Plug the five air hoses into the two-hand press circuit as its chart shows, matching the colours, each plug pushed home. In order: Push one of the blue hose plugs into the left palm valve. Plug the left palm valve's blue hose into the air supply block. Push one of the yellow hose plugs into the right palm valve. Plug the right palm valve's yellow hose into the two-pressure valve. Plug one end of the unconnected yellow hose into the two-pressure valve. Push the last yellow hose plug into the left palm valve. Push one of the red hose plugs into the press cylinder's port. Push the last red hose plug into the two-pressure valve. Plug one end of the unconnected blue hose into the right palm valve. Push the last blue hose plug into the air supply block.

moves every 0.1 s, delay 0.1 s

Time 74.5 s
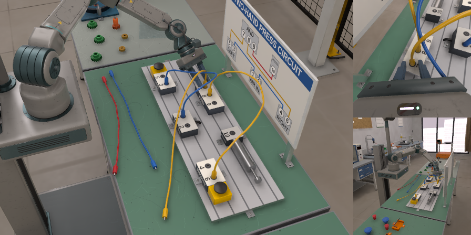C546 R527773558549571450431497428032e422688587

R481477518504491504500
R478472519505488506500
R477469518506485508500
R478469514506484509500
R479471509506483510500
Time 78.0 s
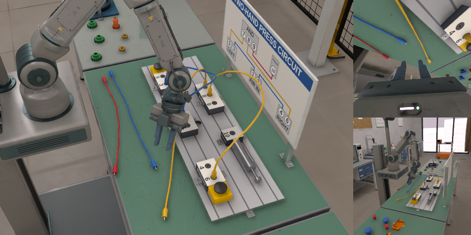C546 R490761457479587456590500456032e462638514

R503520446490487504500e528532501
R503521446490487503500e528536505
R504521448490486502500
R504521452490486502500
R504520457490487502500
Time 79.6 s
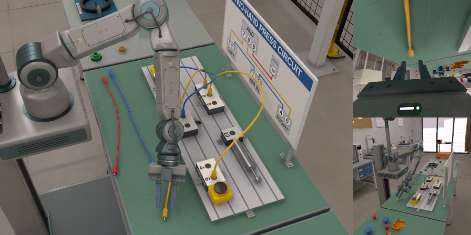C546 R493780419495570429600500493032e483675520

R500518500
R500515500
R500510500
R500505500
R500502500
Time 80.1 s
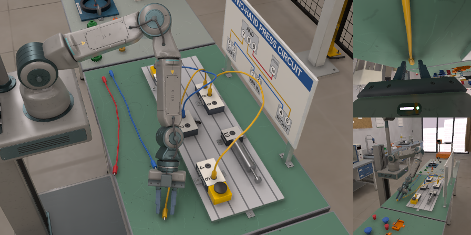C546 R493786419495570429600500493032e485681520

hold
R500500500499500500467
hold
hold
hold
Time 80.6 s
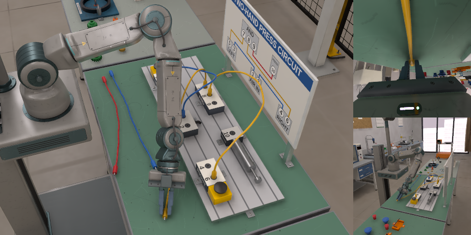C546 R493787419495569428600500493014e485682521

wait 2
R499496501501500500500
R499492502502501500500
R497483508504502499500
R495476515507505499500
R492468526511507498500
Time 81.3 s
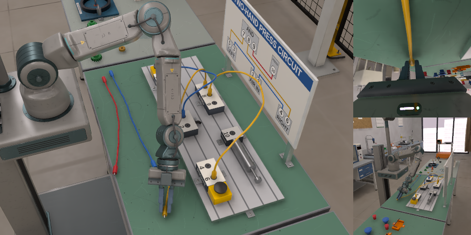C546 R493784420494571430600500492014e484677519

R489464535514510498500
R488463543515511497500
R489465547516512497500
R489468549516512497500
R490469551516512496500
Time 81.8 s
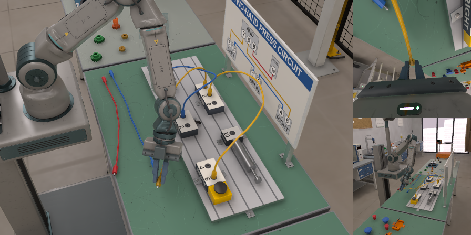C546 R488767438488585448597499476014e468643508

R491471553515512495500
R491473554515512495500e458467493
R492475555514512495500
R494477556514512494500
R494479557513512493500
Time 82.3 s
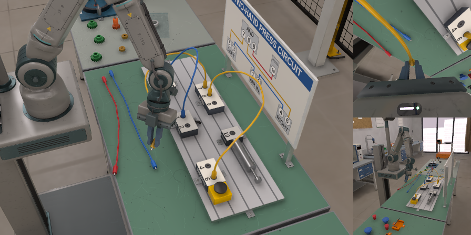C546 R483751466488596476589500455014e442621502

R495480557513512493500
R496483558512513493500
R498485559512513492500
R499488559512513491500
R500490559512513491500
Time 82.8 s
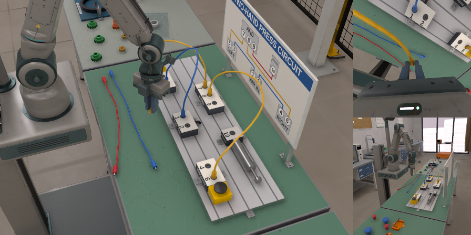C546 R481743495499600498578499437014e426614502

R500494559511513491500
R502498560510513490500
R502502560510514489500
R504505559509514488500
R504510558509514488500
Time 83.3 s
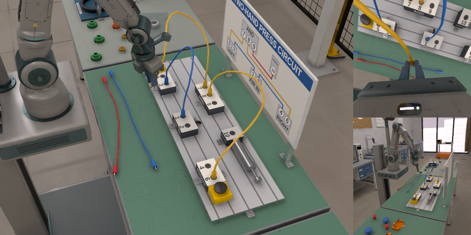C546 R481741525518598513561500421014e420612506

R505514557509514487500
R506518555508514487500
R507522552507514486500
R507527550506514486500
R507531546506514485500
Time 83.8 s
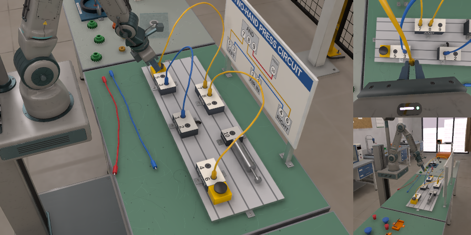C546 R484750552543589518540500408014e431619520

R506533541505513485500
R505533535505512486500
R504529526503510489500
R503524517502507491500
R502516510501505494500
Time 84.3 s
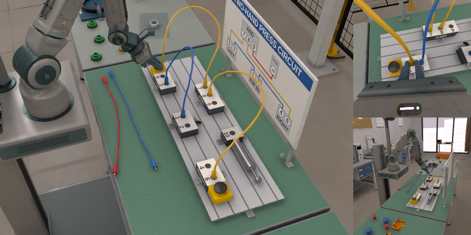C546 R486764569563576514522500402014e443633539

R501510505501503496500
R501504502
hold
hold
hold
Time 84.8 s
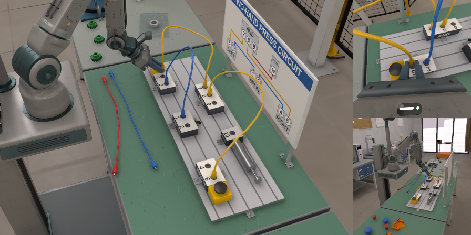C546 R487769572569572512517500401014e446640546

R499503500
R498506501501500500500
R498508501
R499508501
R500507500
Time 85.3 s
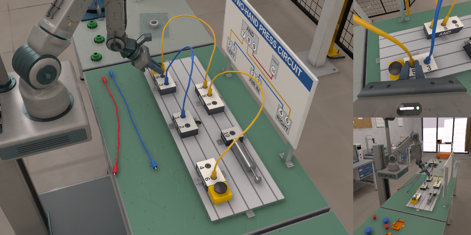C546 R486771572568572512517501401014e447641547

R500507500
R501506500
R502505501
R499505500
R497505499
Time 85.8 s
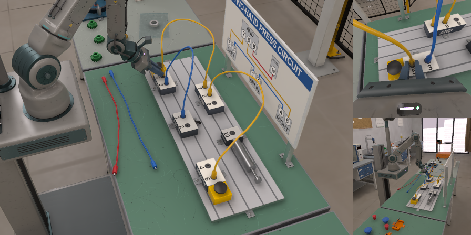C546 R487774572569571512517501401014e449644549

R498506499
R499508498
R499512499499500503500
R499516500
R499516500499500504500
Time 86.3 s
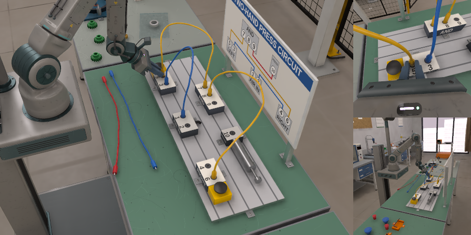C546 R486775572570571512517501401014e450646550

hold
hold
hold
R499508500499499503500
R500505500
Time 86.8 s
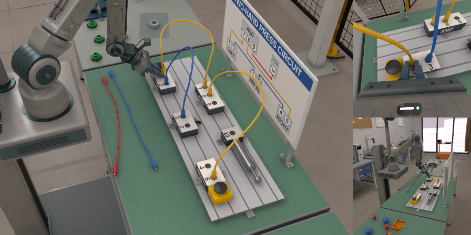C546 R486775572570570512516501401014e450647551

R500502500
R500500500
R500499500
hold
R500499500500500500500
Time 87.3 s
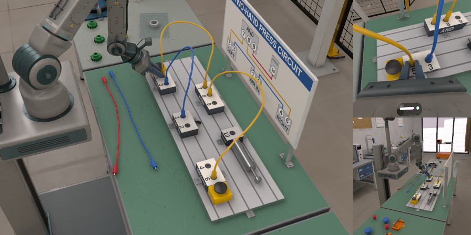C546 R486775572568572512517500401014e449646550

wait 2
R500500500500500500518
hold
R497499499
R494497498
R489494495500499502500
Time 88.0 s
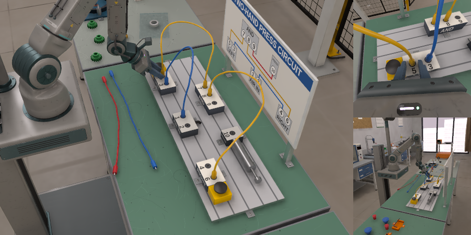C546 R485775572568572512517500401032e449645550

R485493491499497505500
R484494484498495509500
R485496478497493512506
R489499473496491515500
R491502470495490517500
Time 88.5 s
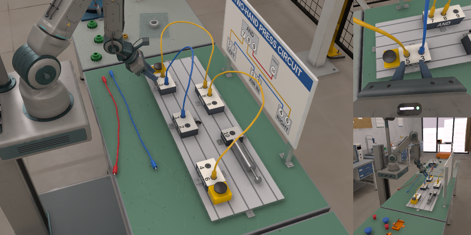C546 R478772563555582515526500403038e447636540

R493505467495490517500
R493506465494490517500
R493506463493490517500
R493505463493490517500
R492506463493490516500
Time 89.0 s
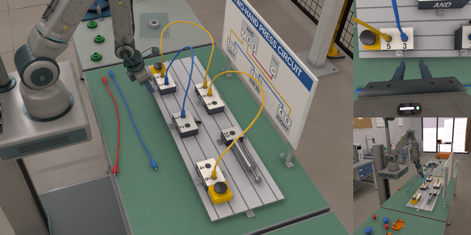C546 R475774548529595513541500409038e450632527

R492506462492489515500
R492505461491489515500
R492504460490489515500
R491505459490490514500
R490505459490489514500
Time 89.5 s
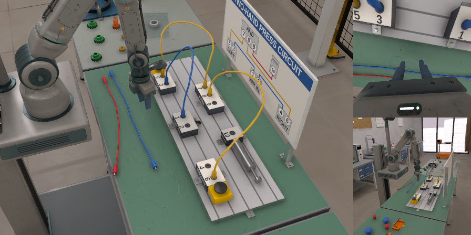C546 R471777526499600500559500419038e453632521

R489504458489489513500
R489503457489489513500
R488502457488488512500e506512517
R487502456488488512500e506514520
R487501456487488511500e506515522
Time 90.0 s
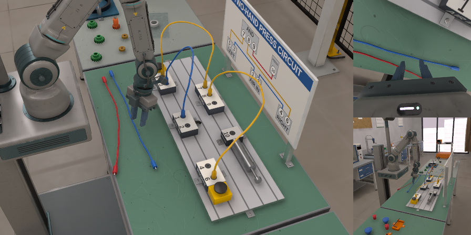C546 R465779504480596479574501433038e456637526

R487501456487488510500
R486500455486488509500
R485499456486488509500
R484498457486487508500
R484498457486487508500
